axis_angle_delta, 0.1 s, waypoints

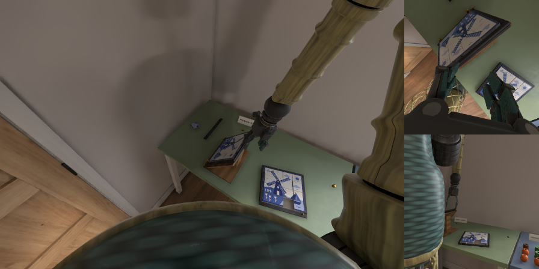R 549 -302 259, 2 13 -99, -12 -98 -13, 63. Camera 126 -10 883, 63 -8 -77, -12 -99 0

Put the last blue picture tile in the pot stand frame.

position: 7.7 5.1 3.0; rotation: -0.02 -0.42 0.91 2.6
